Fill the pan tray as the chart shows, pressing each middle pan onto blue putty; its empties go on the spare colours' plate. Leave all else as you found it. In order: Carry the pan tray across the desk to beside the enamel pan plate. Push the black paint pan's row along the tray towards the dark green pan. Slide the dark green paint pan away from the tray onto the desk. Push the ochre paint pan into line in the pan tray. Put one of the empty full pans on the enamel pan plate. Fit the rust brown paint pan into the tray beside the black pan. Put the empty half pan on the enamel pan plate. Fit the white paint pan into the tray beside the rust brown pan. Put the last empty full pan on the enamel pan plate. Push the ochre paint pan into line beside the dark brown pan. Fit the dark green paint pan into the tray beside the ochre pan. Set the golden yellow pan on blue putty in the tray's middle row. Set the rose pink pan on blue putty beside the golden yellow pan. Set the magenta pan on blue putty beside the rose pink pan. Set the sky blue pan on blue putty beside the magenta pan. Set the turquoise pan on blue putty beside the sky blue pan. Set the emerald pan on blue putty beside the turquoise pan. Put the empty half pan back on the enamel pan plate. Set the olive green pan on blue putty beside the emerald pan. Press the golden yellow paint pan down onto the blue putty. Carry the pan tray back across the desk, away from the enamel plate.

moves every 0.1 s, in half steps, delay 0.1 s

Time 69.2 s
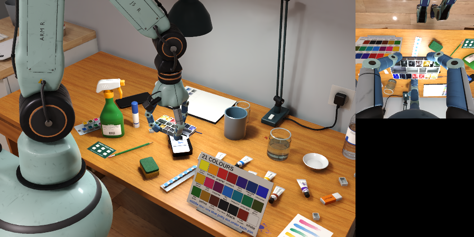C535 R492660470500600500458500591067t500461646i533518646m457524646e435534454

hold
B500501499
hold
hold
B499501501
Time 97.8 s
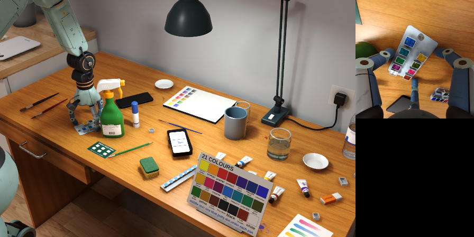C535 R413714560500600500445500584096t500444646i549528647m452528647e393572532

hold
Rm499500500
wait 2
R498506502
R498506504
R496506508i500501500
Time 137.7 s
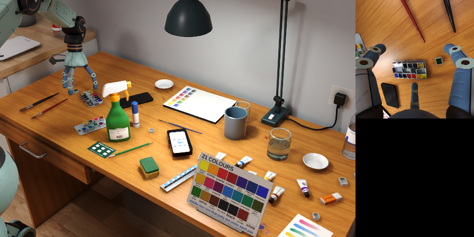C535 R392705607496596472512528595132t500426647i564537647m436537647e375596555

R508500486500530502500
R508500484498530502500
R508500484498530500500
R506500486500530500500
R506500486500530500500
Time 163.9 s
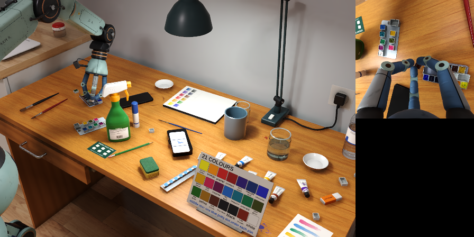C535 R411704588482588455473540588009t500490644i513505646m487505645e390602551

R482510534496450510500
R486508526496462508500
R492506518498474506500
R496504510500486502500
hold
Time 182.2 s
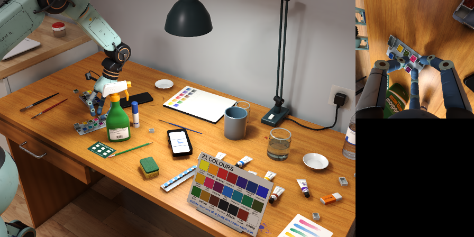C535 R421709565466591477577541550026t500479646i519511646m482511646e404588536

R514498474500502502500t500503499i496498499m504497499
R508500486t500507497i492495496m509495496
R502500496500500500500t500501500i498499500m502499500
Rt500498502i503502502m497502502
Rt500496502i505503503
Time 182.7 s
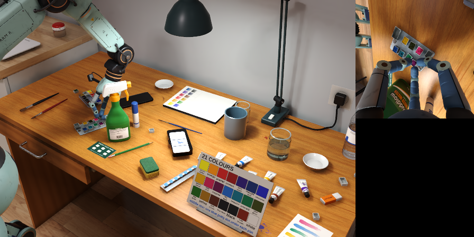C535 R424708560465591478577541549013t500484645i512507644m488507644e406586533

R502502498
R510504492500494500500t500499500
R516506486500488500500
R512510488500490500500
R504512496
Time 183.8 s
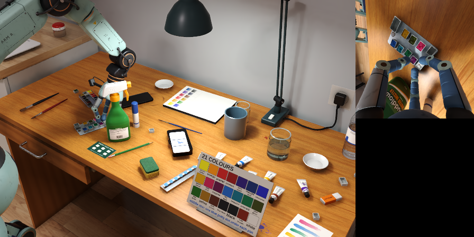C535 R426712558467591476574541554023t500481646i517510647m483510647e407589533

Rt500505500i496498500m505497500
R502502502
Rt500505500i495497500m505497500
Rt500501500i498499499m503499499
Rt500502498i495498497m507498496
R502502500t500504498i493497496m509497495
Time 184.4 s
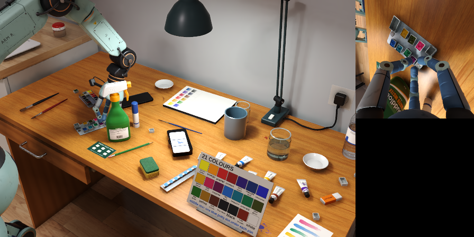C535 R426712558467591476574541554015t500485646i515507647m486507647e407589533

Rt500505498i492497497m509497496
hold
R500498500
R500494500
R500486500
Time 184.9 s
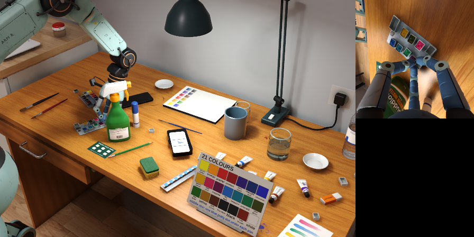C535 R427712558467591476574541554008t500490644i514505646m488504646e407589533

R498476504500498500500
R490478516502486502500
R482484530504472504500
R476484544506460506500
R472480554508450510500
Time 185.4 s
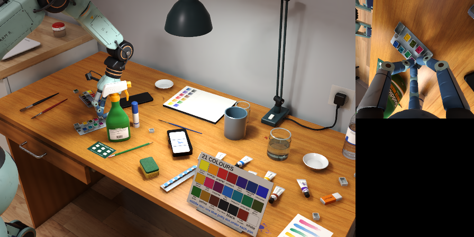C535 R424707563469591473564541565008t500491644i514505646m488504646e404587534

R470480554508442512500
R472482550508440514500
R480486542506440514500
R484492536504440516500
R480502538502440516500
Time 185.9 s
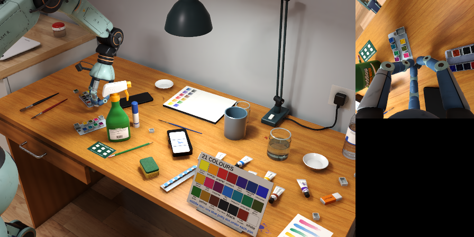C535 R418702576476590463514541590008t500491644i514505647m488504646e397589542

R474512544502440516500
R472516546500440516500
R474516544498442514500
R478514538496446512500
R482510532496454512500
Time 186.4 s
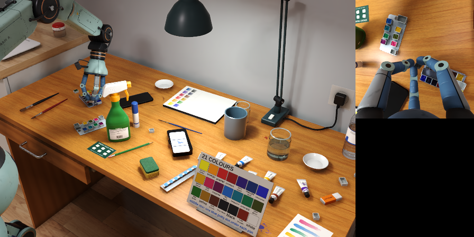C535 R411705587487587452458539582008t500491644i514505647m488504646e390601551

R488508524496464508500
R492506516498474504500
R496504508498488502500
hold
R500500500
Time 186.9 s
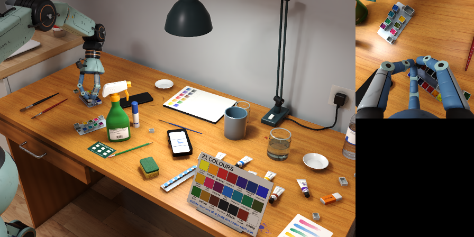C535 R409706592495584447436539567008t500491644i514505647m488504646e385609556

hold
R500500500502500500500
R500504500504498498500
R502508498504494498500
R502508498506494496500
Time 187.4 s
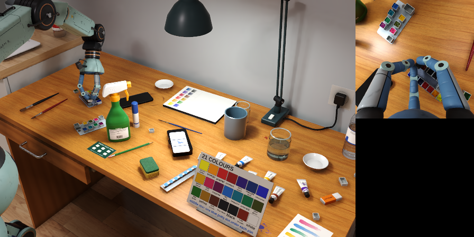C535 R409707592496585448436538567008t500491644i514505647m488504646e384608555

R502508498506494496500
R502510498
R500512498
R500508500
R498504500
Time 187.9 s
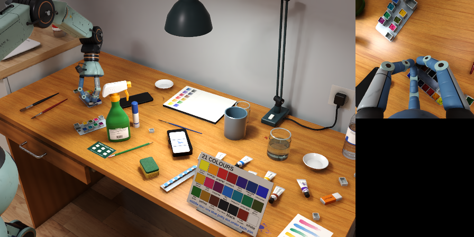C535 R409710591500587450434537566008t500491644i514505646m488504646e384606555

R498504500498500502500
R500504500496500506500
R502504500492500514500
R504506502490500516500
R500504500500500500500
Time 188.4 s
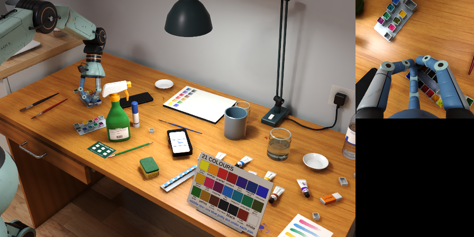C535 R409710592494584447432535564008t500491644i514504646m488504646e385611556

R496502496510500484500
R494500494514500480500i492501497
R494502496512500484500
R496502500506500490500
R500500500m507499497
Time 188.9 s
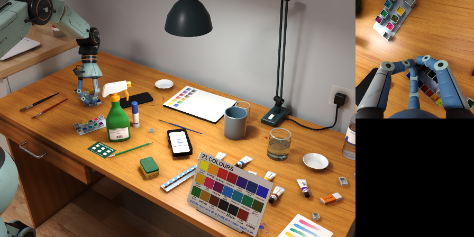C535 R408711591504589454436538567008t500491644i514503646m488504646e383604555

hold
hold
hold
hold
R502498500t500497501i495501498m504501498
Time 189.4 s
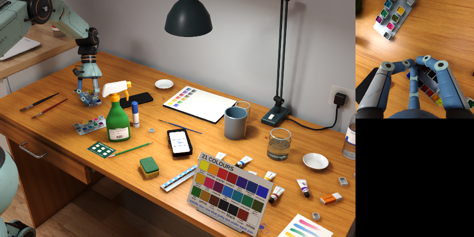C535 R409711591504589454436538567008t500491644i514504646m488504646e383603555

R502496498t500493502i500504500m499504500
R500494498t500490502i503505500m495506500
R500492500i504505501m495505501
R500488500500502500500
R498486498500506500500i502502500
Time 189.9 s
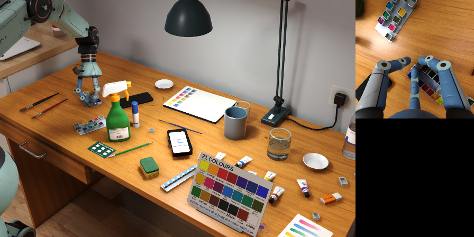C535 R409709591504589454436538567021t500481646i516509647m484509646e383602555

R494488498498512498500
R492490498496516498500
R492490496496518500500
R494490498498516500500
R494492498498510500500
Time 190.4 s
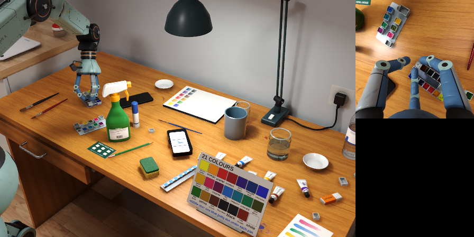C535 R407706590499588452446540574023t500480646i517510646m483510647e383601554

R496496498498506500500
hold
R500500500500500500500
hold
R500502500
R494508494
R488512490
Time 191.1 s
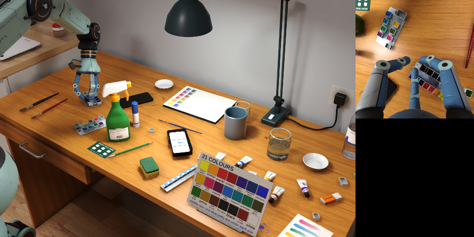C535 R406705590497587451449541575023t500480646i517510646m483510647e383601554

R488512492
R494510496
R498508500
R498508500
R496508500
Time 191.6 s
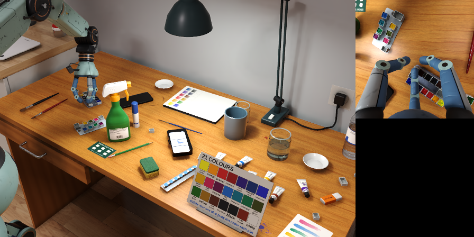C535 R404708588497587451449541575023t500480646i517510646m483510647e383600554

R496508500
R496508500
R498508500
R500506500
hold
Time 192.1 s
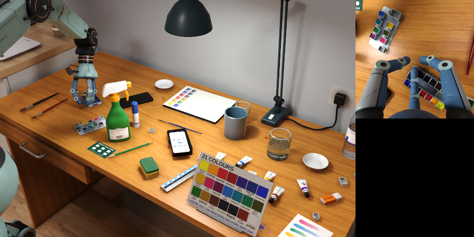C535 R403710588497587451449541576022t500480646i517510646m485508646e382601555

R500494500m497503501
R500486500500502500500m497504502
R498486504504512496500
R496492508508526494500m500501500
R496494514512538492500m500499500
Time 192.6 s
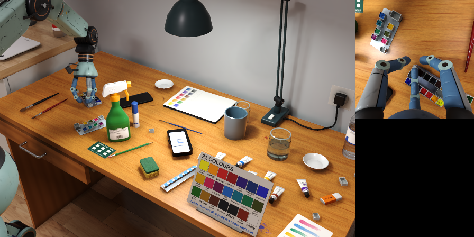C535 R403708589496588453452540578024t500480646i517510646m482511647e382600554

R496494518514548488500
R494494520516554484500m500499500
R492494520514556482500
R490496520512558482500
R490498522510556480500
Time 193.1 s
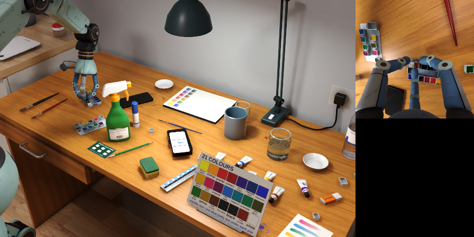C535 R401707594490594468497532595024t500480646i517510646m482510647e383593551

R492498522508556478500
R492498522506558478500
R490500522504558478500
R490502522500556478500
R492504522498550480500
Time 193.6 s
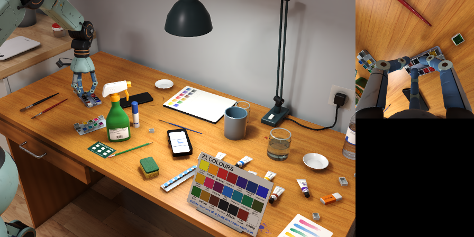C535 R399707600495598479553521582024t500480646i517510646m482510647e380589551

R494504520498544482500
R494502514498534486500
R496502510498524490500
R498502504498514496500
hold
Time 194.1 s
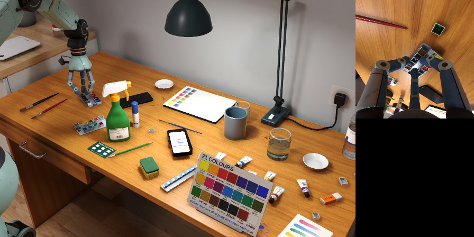C535 R397707605501597477582512557024t500480646i517510646m482510647e377593554

hold
R508508500t500493500i505503500m495503500
R514516500500502500500i506503500m494503500
R512520500m495503500
R506516500
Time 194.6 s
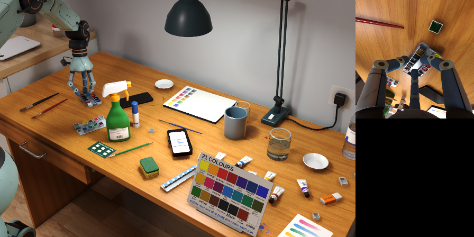C535 R399709605501597477583512554032t500475646i520512646m480512647e378595554

R506508492
R510502482
R512500480
R512498482
R508492490
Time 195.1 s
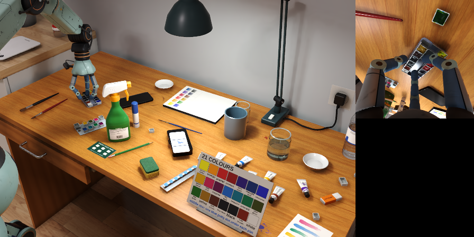C535 R401711602501597477583512554037t500473646i523513646m477513647e380595553

R500484500
R496488508500500508500
R494496514500502518500
R492502518500504526500
R490502522500504528500
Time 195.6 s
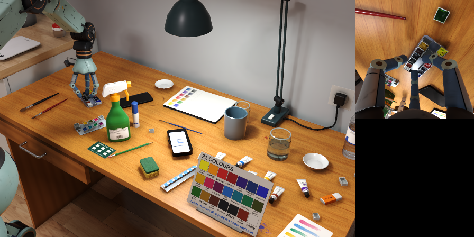C535 R401709602495597477583517553037t500473646i523513646m477513647e382595553

R492502524500504528500
R492502522500504528500
R492502516500504524500
R494502512500504518500
hold
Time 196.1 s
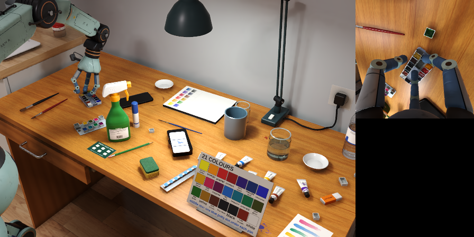C535 R398709608470593477578538550037t500473646i523513646m477513647e387607554

hold
hold
R504504492
R506508486
R504510490
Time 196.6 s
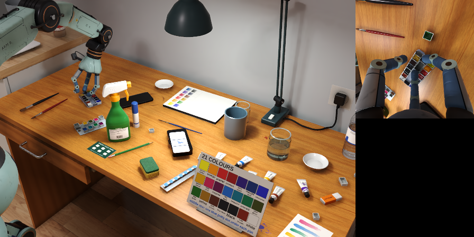C535 R398710608466591477577541550037t500473646i523513646m477513647e388609554

R502512496502500500500
R500512498
R500510500
hold
hold
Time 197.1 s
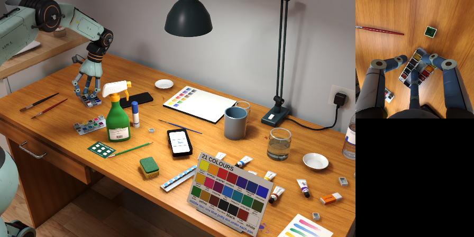C535 R398712607466591478577540550036t500473646i523512646m477512646e389609554

Rm500502500
Rt500504500i496499500m505499500
R500504500
R502506502t500504500m504499500
Rt500499500i499501500m501501500
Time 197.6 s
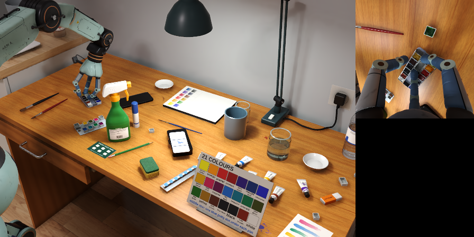C535 R399712607466592478577540550031t500477646i521511646m479511646e389609554

Rt500502499i496499498m505499498
Ri496500499
Rt500503499i495500499
Ri496500499m505500499
hold
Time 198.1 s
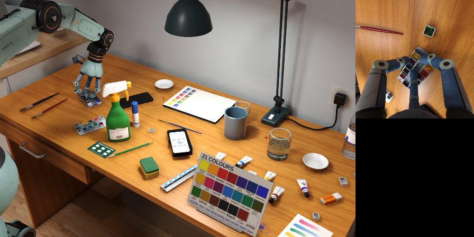C535 R399713607466592478577540550028t500479645i520509646m479509646e389610554

R500502500i496500499
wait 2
R502502502
hold
R500496500
R500484500
R502472498
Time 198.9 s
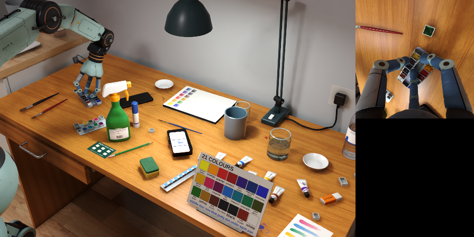C535 R399712607466592478577540550027t500479645i520509646m480509646e389610554

R508472482
R518476466
R528476448
R536476436
R540480424
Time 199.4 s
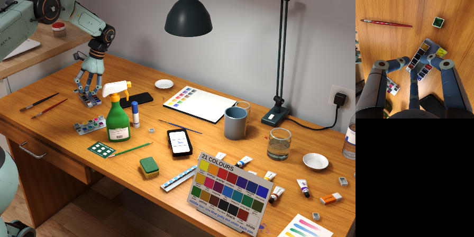C535 R403705601466592478577540550027t500479645i520509646m480510646e391599550

R542486418
R546492416
R546498416
R544508416
R544514418
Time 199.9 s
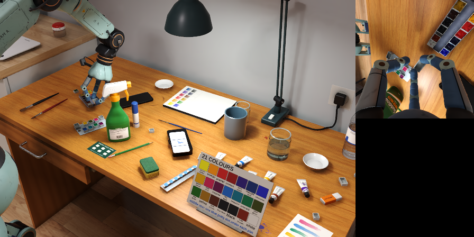C535 R415702578466592479577540550027t500479645i520509646m480510646e398587539

R538516428
R532518442
R524518456
R516514470
R508506484
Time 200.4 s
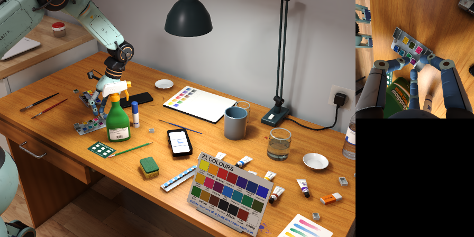C535 R425707560466591479577540550027t500479645i520509646m480510646e405585532

R502502496
hold
hold
hold
hold
hold
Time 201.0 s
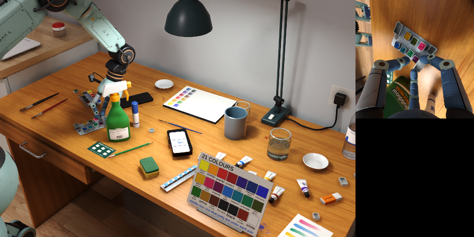C535 R426708558466591478577540550027t500479645i520509646m480510646e406585532

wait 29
R500506500
R500514500
R500518500498500502500
R500516500
R500516500500500500500
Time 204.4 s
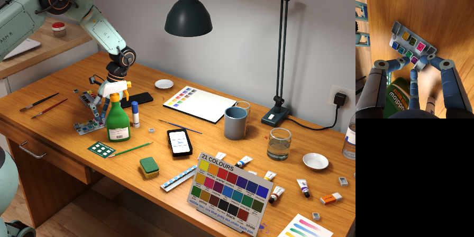C535 R426711558465591477576542550027t500479645i520509646m480510646e407587532

R500512500
hold
hold
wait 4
Rt500496501i500502500m501502500
Rt500478504i516512503m484511503
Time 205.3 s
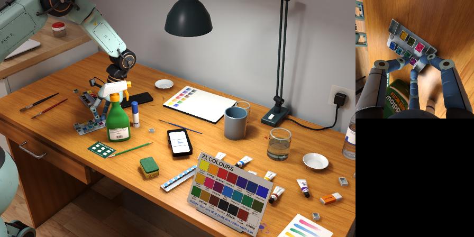C535 R426712558465591478576541550028t500479645i520509646m480510646e408589533

R498500500t500458503i534522502m466522502
R498496500t500456500i538524500m461524500
R500492500i538524497m466521497
R500492500i532522494m472518495
R494492506500500500500i516511495m481513494
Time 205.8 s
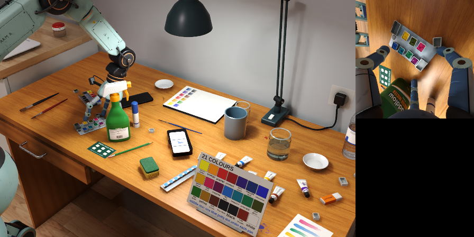C535 R425711558466591478576541550118t500432647i558533647m442532648e407587533

R488490514502498498500i501500500m495504498
R484490518i494496502m505497501
R486490518502500496500i493496503m508495503
R484488522502498496500m506496502
R480488526502498496500
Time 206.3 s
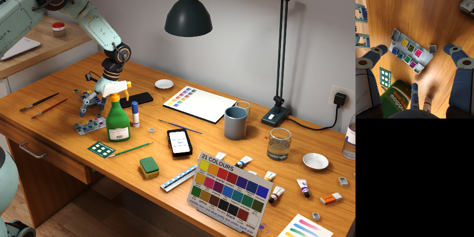C535 R422708562468592479577538551128t500430647i563536646m437537646e404585533

R476486530504498496500i499499500
R474486530504498496500
R474484530504496496500
R474484532502496496500
R474484534502496496500
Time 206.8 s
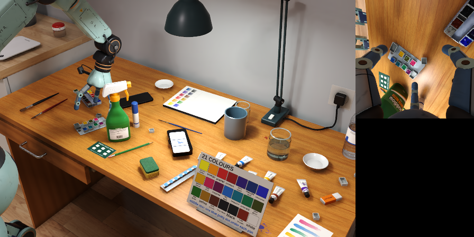C535 R416704570472594481577534555125t500430647i561535647m438536646e398581536

R472486536504494498500
R472490534504494498500
R472494534502496498500
R472498536
R472504536500498500500
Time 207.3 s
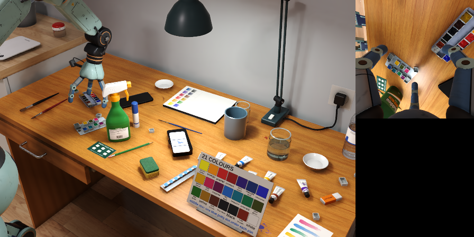C535 R408701580476595482575530559125t500430647i561535647m438536646e392579539

R474506534500496500500
R476506532502496500500
R478508530
R480510526
R480510526500498500500
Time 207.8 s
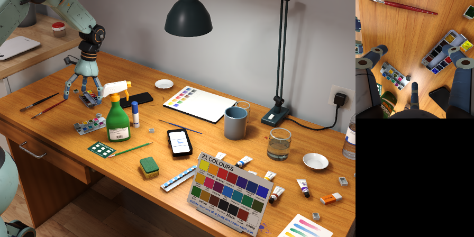C535 R401703589476595481574530560125t500430647i561535647m438536646e388583544

R482508524
R486508518502498500500
R488506514
R490504512
R492504512
